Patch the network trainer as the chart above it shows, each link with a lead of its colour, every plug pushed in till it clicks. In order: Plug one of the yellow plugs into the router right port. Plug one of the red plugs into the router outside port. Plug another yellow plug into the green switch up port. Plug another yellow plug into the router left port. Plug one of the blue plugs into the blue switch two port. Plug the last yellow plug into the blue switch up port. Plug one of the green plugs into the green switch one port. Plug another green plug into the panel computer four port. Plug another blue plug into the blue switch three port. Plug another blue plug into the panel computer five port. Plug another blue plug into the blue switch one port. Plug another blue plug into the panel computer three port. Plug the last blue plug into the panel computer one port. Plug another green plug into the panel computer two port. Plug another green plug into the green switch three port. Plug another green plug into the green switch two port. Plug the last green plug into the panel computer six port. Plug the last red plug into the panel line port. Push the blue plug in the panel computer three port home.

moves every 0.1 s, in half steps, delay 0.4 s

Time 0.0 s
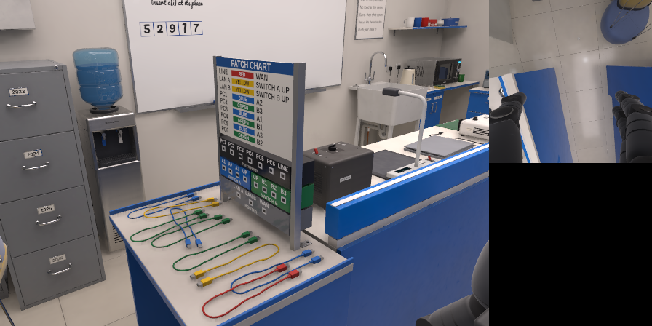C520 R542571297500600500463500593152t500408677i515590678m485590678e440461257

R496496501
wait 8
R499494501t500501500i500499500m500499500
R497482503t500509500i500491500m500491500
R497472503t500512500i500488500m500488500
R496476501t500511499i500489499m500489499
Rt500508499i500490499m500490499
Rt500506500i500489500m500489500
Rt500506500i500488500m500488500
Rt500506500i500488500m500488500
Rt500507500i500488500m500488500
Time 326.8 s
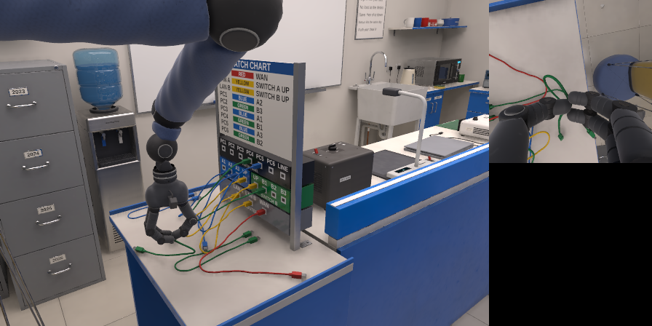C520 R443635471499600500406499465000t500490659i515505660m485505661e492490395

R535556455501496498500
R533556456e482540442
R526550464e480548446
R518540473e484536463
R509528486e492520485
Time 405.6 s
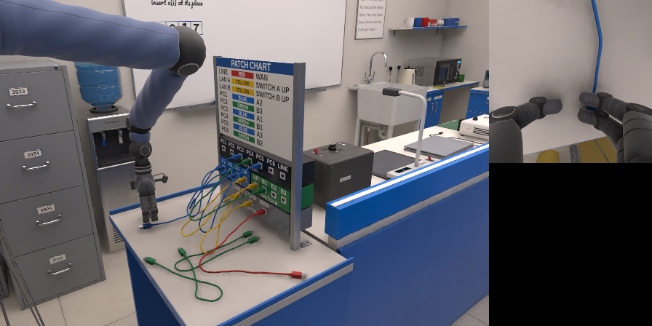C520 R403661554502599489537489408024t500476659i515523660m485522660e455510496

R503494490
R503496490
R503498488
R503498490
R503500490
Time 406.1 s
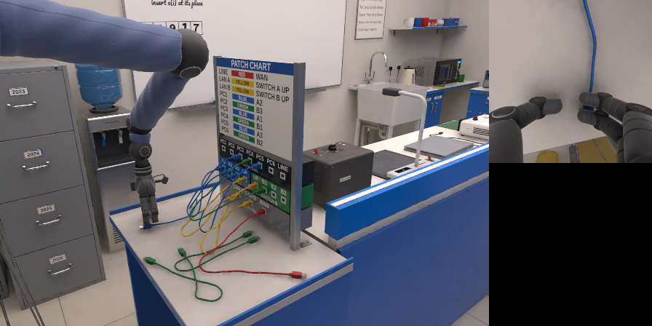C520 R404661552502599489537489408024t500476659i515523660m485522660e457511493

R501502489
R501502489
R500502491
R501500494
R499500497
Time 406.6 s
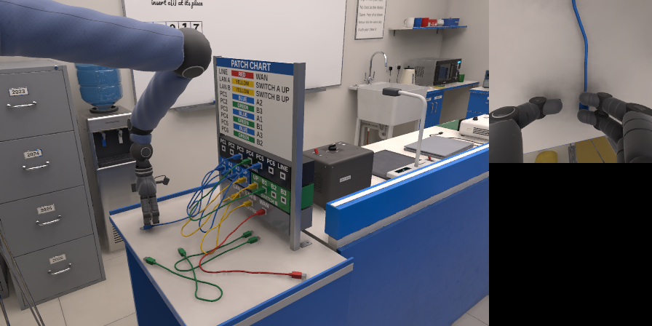C520 R406662549502599489537489408024t500476659i515523660m485522660e459511491

hold
hold
R499498497m500501501
R501496494
R502496487501500503500
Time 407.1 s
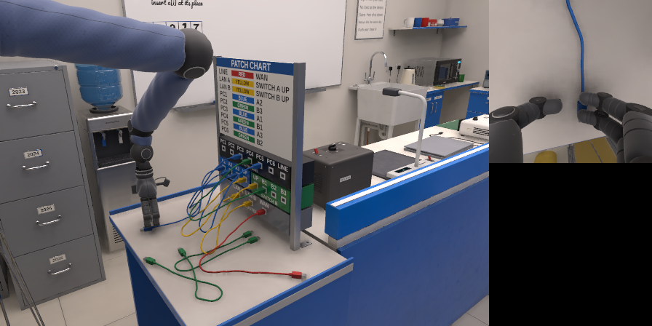C520 R406662547502599489537489408024t500476659i515523660m485522659e460511490

R502496483503500508500
R503500479506498516500
R505504480505496522500
R506508483506496525500
R502508487507498526500
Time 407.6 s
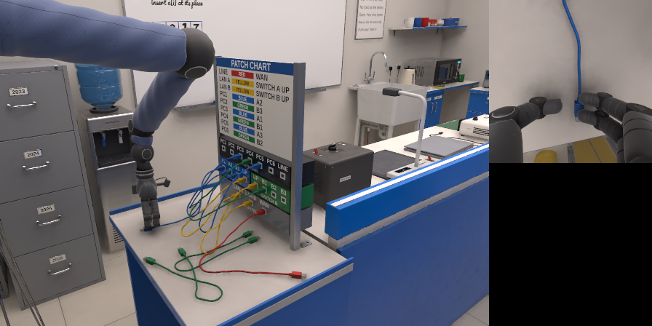C520 R407662545501599490537490408024t500476659i515523660m485522660e461511488

R498506495506500521500
R498504499503500512500
hold
hold
hold
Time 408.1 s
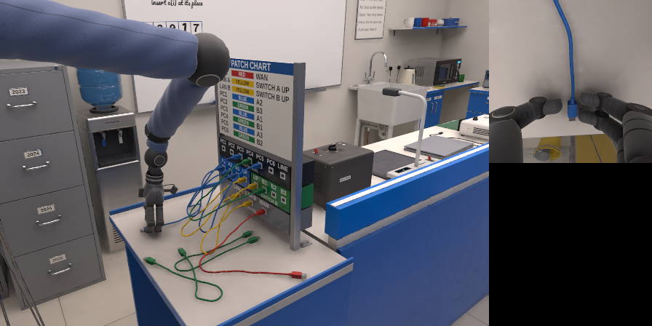C520 R408663541481598495540503408024t500476659i515523660m485523660e471514473

hold
Ri500501501
hold
hold
Ri500501502
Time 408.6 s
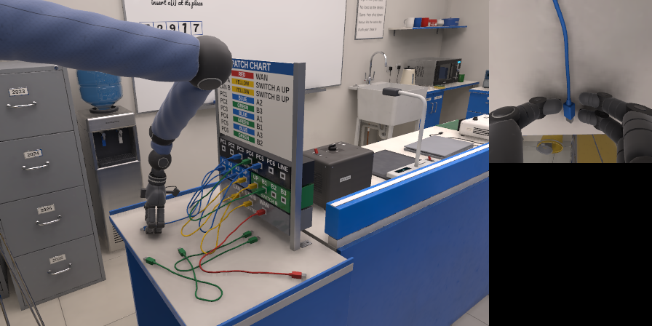C520 R408664541478597496540505408024t500476659i515522659m485523660e472515470

R498498499500498500500
R496498498500496500500i500502502
R496498498500496500500
R497498496500496500500
R498496495500496500500
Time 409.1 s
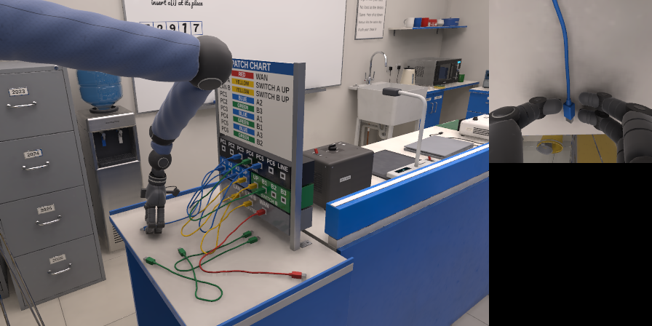C520 R408664541478597496540505408024t500476659i515522660m485523660e472515470

R499496493500496500500
R501496494500496500500
R501496494500494500500i500500499
R500498496
R500500496
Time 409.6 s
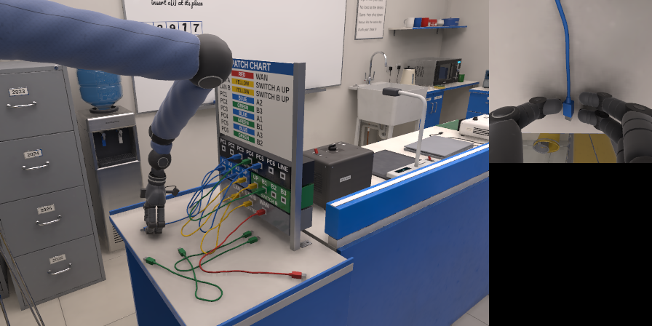C520 R408663540478597495544505410024t500476659i515523661m485523660e472514470

R500502496
R498502495
R498502495
hold
hold
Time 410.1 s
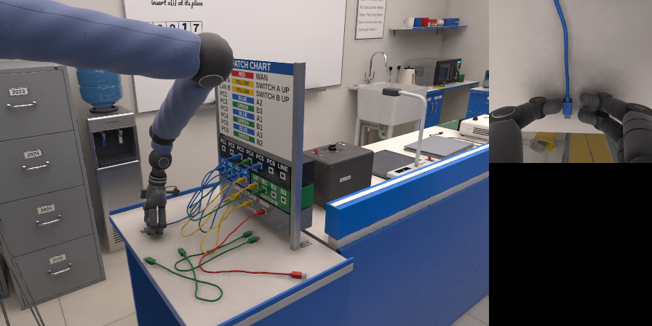C520 R409663539478597494546505412024t500476659i515523660m485523660e473514470

Ri500501501
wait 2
R500498500t500505500i500496501m500495500
R501498503
Rt500505500i500496501m500495500
R498500504t500503500i500495501m500495500
Rt500503500i500495500m500495500
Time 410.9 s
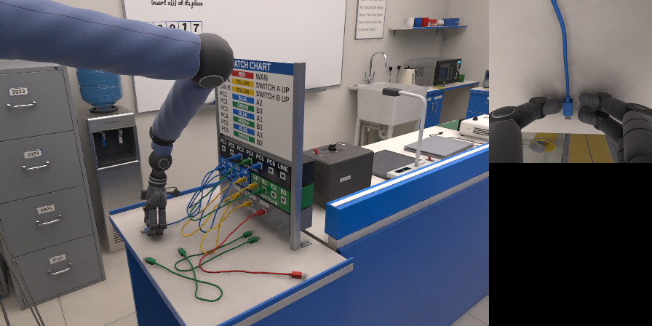C520 R409664538478597494546505412024t500476659i515522659m485523660e473514469

Rt500498500i500495501m500500499
Ri500495500m500501499
Rt500500499i500501500m500499499
Rt500506497i500498498m500495498
Rt500510495i500495497m500491497
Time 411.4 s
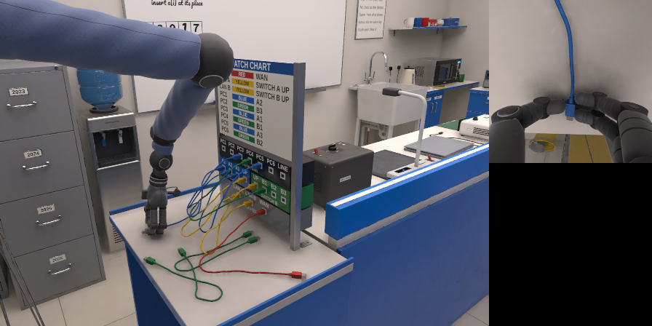C520 R409664538478597494546505412011t500482659i515515660m485517661e473514469

Rt500512494i500492496m500490496
Rm500490495
Rt500511495i500491496m500490495
Rt500507497i500494498m500492497
hold
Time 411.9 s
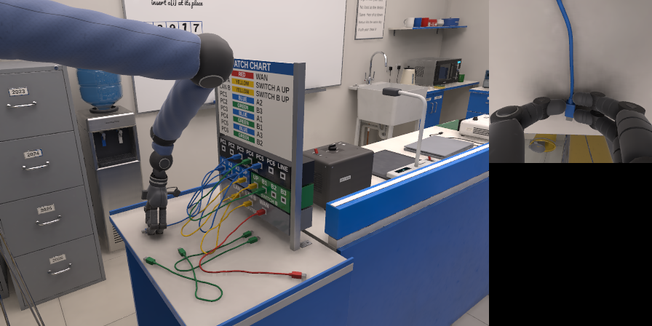C520 R409664538478597494546505412009t500482658i515512659m485516660e473514469

R498500499
Ri500493497
Rt500508496m500491495
Rt500509496i500492496m500490495
Rt500511495i500491496m500489495
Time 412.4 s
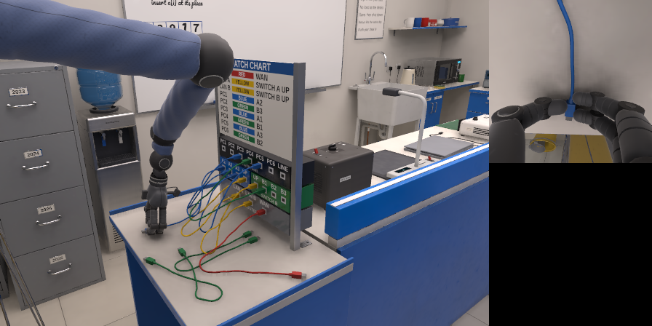C520 R409664538478597494546505412008t500483657i515512660m485516661e473514469

R496494500t500516491i500487493m500485492
R494488499t500517490i500486492m500483491
R491476500i500486492m500484491
R487460498t500513493i500489494m500487493
R483444498500504500500
R483432498499510497500
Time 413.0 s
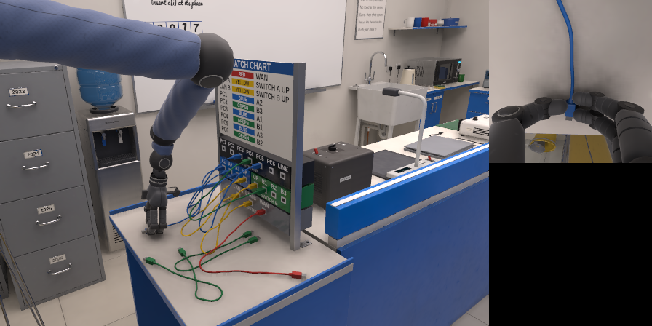C520 R409664538478597494546505412007t500484658i515512660m485515661e473514469

R481424498497522496500
R481420502495538493500t500514492i500488493m500485492
R486422502493548492500t500516490i500486492m500484491e509466491
R487426505495554493500t500518489i500485491m500483490e510466489
R490430506495556491500e507474490
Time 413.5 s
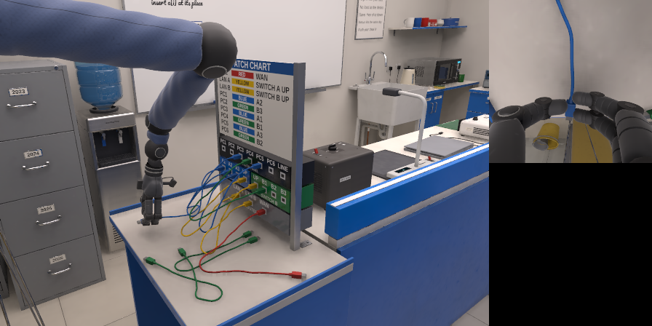C520 R406652538479598495543505410007t500484658i515512660m485515661e475507467

R493436505495558491500e507476490
R497438510496558494500m500482490
R501442512496560494500
R505440513498560495500
R506446514500560496500
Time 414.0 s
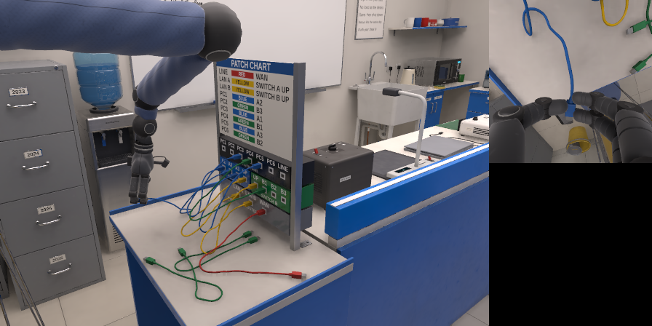C520 R403632538484599499501499400007t500484658i515511660m485515661e478498464

R510448516501560494500
R516452517501560494500e500478500
R519454520502560496500e502478496
R523460522502558496500
R526464524504560497500
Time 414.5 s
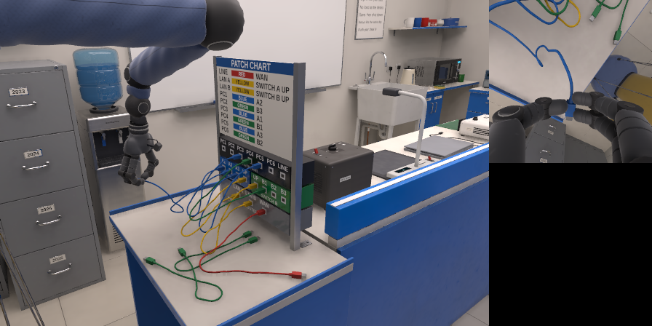C520 R405617542490599505448499415007t500484658i515511660m485515661e479493462

R531466524505560498500
R534472526505560498500
R536476526507560499500
R537480529507558499500
R541484529509558500500
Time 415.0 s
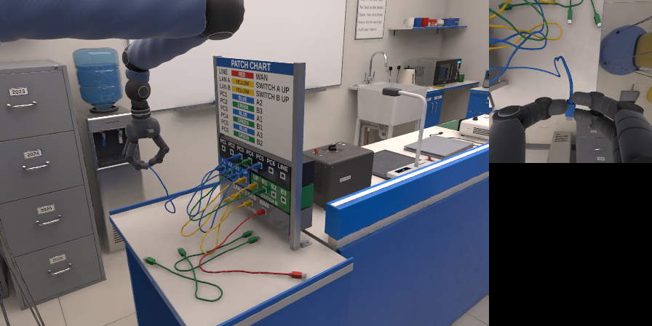C520 R411606547498600510410503456007t500484658i515511660m485515661e480488461

R541488529509560500500
R543490530511560501500
R546492534511558501500
R550498533513556502500e498462504
R553502533512556503500e499466502
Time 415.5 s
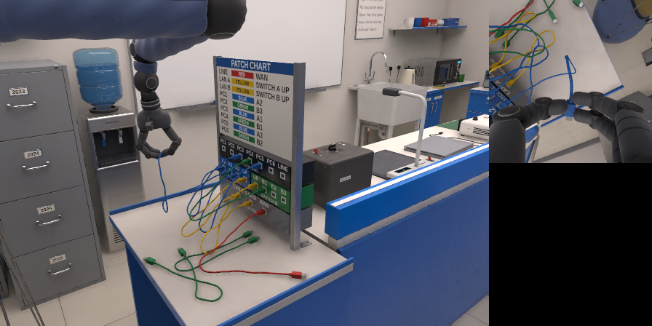C520 R422600555505599515401503510007t500484658i515511660m485515661e481488459

R558500537513556504500e504498495
R562508537513550504500
R567512541513542502500
R568514542508530502500
R563516540504514500500
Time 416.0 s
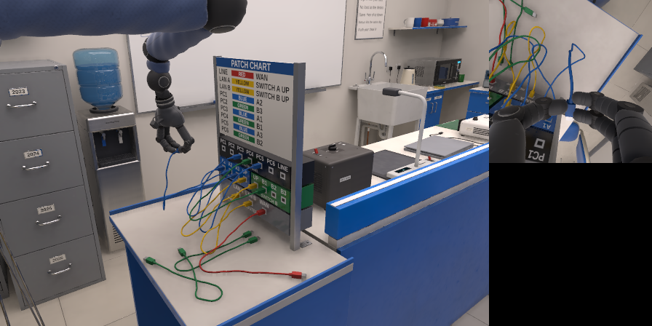C520 R437599564512597520420498560006t500484658i515511660m485515661e480484459

R549514533
R535512524e496508507
R523506518t500517490i500486492m500483491
R513502511t500515491i500487493m500485492
R505500504t500513493i500489494m500487493
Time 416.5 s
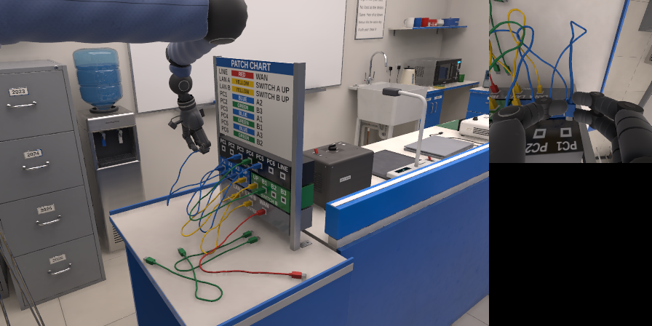C520 R455603574516596523444490583006t500484658i515511660m485515661e481490459

hold
hold
hold
hold
hold
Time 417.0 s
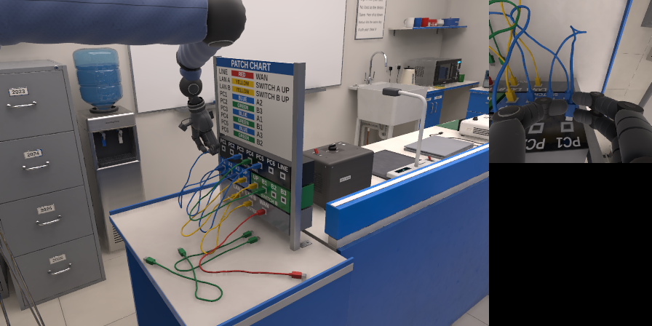C520 R461606578517596523444490582007t500484658i515512660m485515661e480491460

R495496502
hold
hold
hold
hold
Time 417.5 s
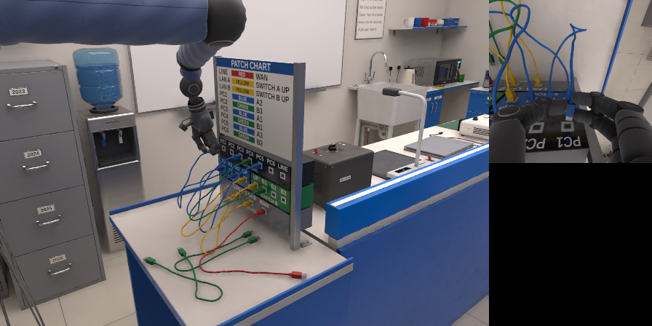C520 R461606578517596523444490582007t500484658i515512660m485515661e480491460

R502496501496500500500
R505494503493500501500
R506492505489500499500
R506494505487500498500
R505494507487500500500t500514492m500486492
R506496505487500500500t500513493m500487493
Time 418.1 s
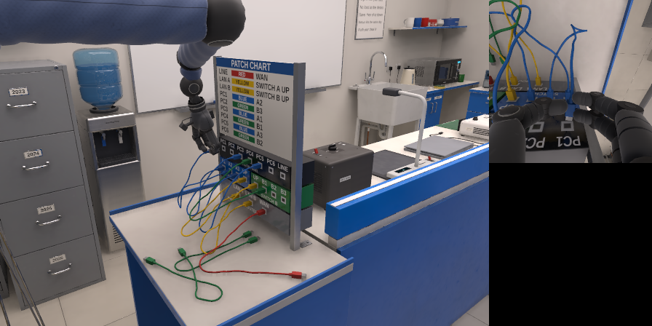C520 R462605579517596522444491582007t500484658i515512660m485515661e480491461

R506496505
R506498505
R505500503498500499500
R503502504
R502502505
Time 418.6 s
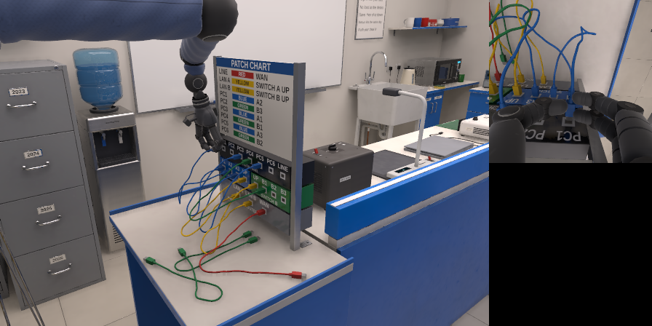C520 R464605580516598511444500583007t500484658i515512660m485515661e476489469

R502502505
R502498505
R503496504
R503496504t500515491i500487493m500485492
Rt500516490i500486492m500484491
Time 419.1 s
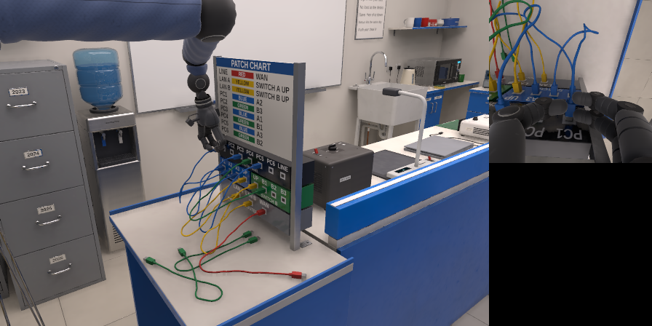C520 R466605581516598510444501583007t500484658i515512660m485515661e475489471

Rt500518489i500485491m500482490
hold
hold
hold
R505496504
R510496507
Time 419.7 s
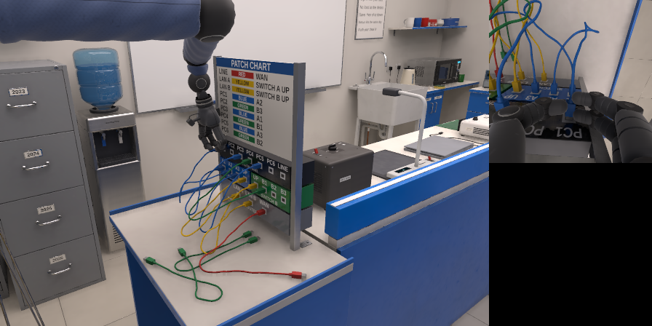C520 R467605581516598510444501583006t500484658i515511660m485515661e474489472

R511498510
R513496511
R516496512
R518498513
R514498509
hold
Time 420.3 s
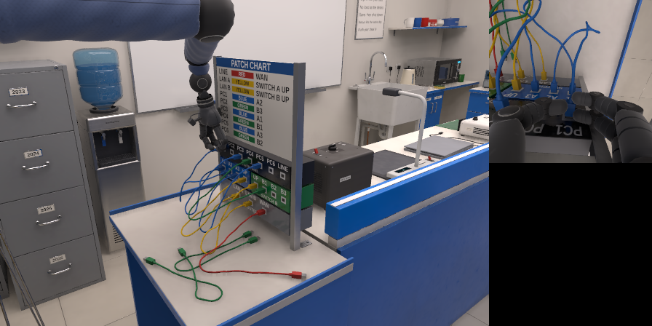C520 R468605582516598510444501583006t500484658i515511660m485515661e474489472

R513498511
hold
hold
R514498511
R518498513
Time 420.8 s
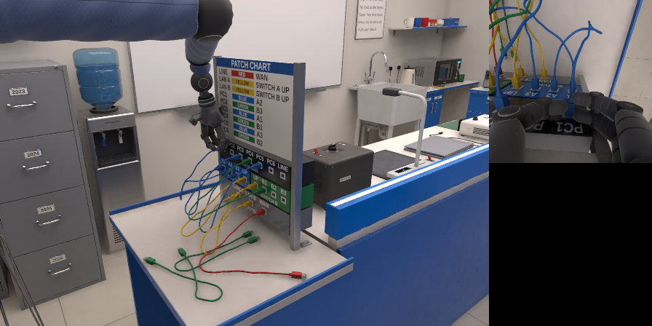C520 R469605583517598510443501582006t500484658i515511660m485515661e474489473

hold
R516498512
R509498509
R501498503
R496498500e503492499
R493498496e499494502
R496498500
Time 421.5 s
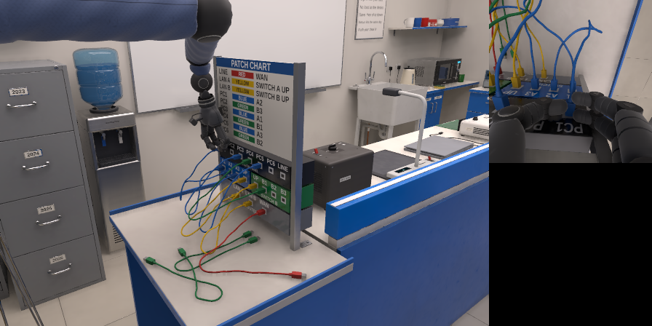C520 R469605583517598511443501582006t500484658i515511660m485515661e474490473

R499498502
R501496503
hold
R501498503
hold
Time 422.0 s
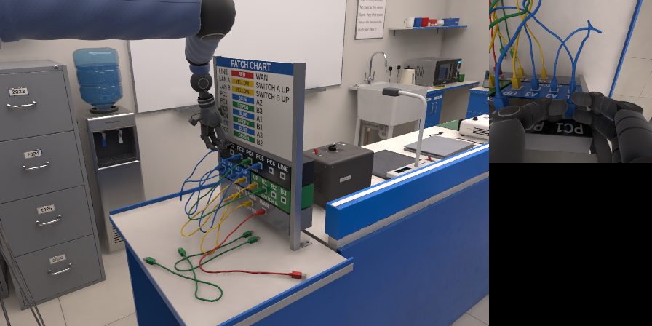C520 R469605583517598511443501582006t500484658i515511660m485515661e474488472

R497498501
hold
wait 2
R496496500
hold
hold
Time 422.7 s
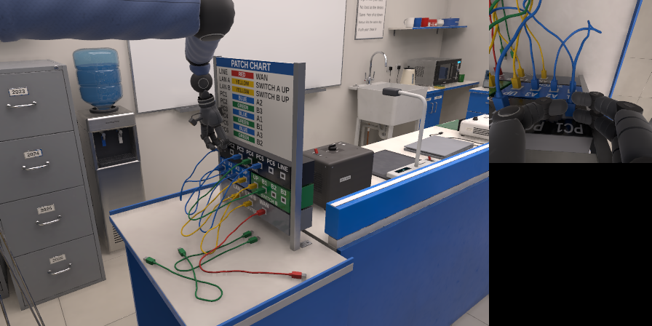C520 R469605583517598511443501582006t500484658i515511660m485515661e474488472

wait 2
Rt500516491i500488493m500485492
Rt500506496i500498497m500494496
Rt500495500i500508499m500504498
R497498501t500492501i500511500m500507499
Rt500492501i500512501m500508499
Ri500506501m500507500
Rt500499500m500505501
hold
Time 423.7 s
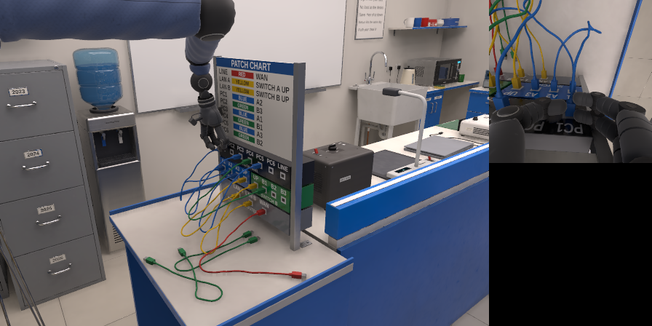C520 R469605583516598511443501582012t500481658i515514659m485517660e474488472

hold
Rm500501501
R496496498
R493494496m500500501
R483490489
R469486481m500498500
R456482463500498500500e512486479
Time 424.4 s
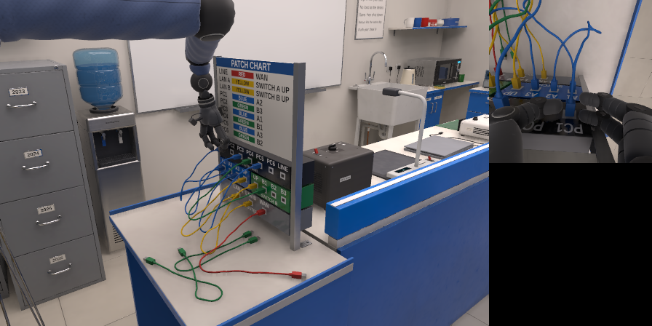C520 R469605583517598511444501583025t500476659i515523660m485525660e474488472

R446484447500494500500
R443492430499486502500
R442504414496474503500
R450512407497464501500e524462441
R459522406497456501500
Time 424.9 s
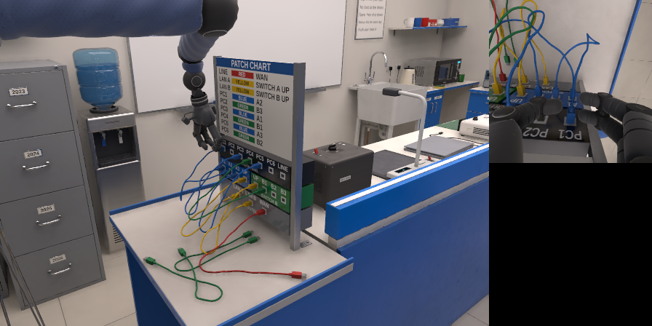C520 R462602577517598511443500582024t500476659i515523660m485524661e476486469

R465528407496452503500
R471536408496450503500
R477542411497448501500e529542414
R480544413500448500500
R484550414501448498500
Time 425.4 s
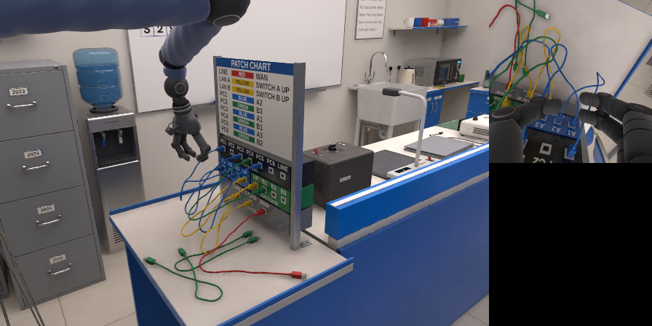C520 R449605553513598515421501561024t500476659i515523660m485523660e483480454

R486552415501448498500
R487554418501450498500e515526414
R491560418503452499500
R492564420503456499500
R496568422504460497500
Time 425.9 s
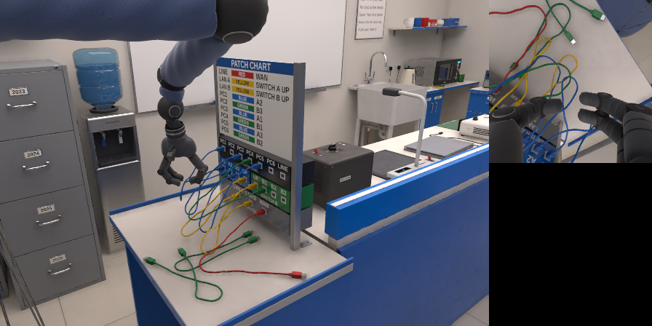C520 R444618530506598519402502517024t500476659i515523660m485523660e489489431

R497570429504468497500e499542424
R497566443503478499500e497540438
R497556461502488501500e497532456
R499544475
R499528488
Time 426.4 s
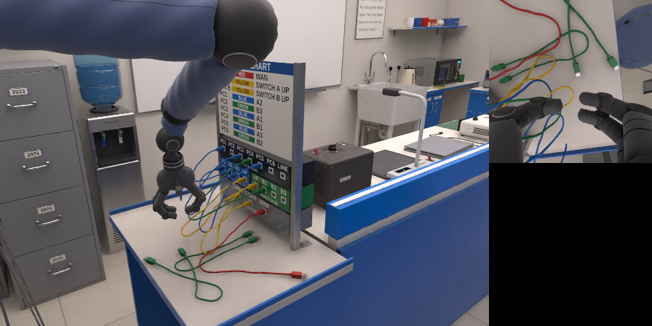C520 R442635508499598522403504477024t500476659i515523660m485523660e492498409

R497516496
R496508498
hold
hold
R497498501
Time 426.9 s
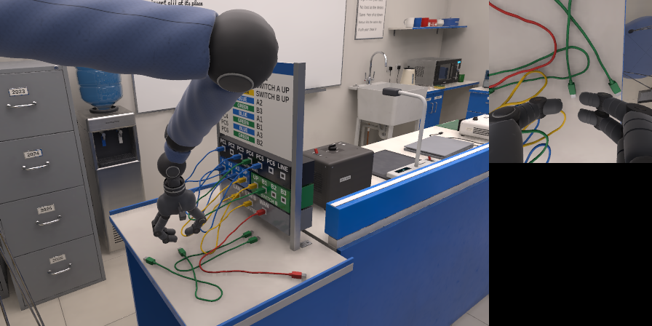C520 R443648500497597523405504469024t500476659i515523660m485523660e491506400

R497506501499496497500
R498514499499488497500
R498524499500480500500
R498530499500476500500
R498534499501476498500
R498534499501480498500
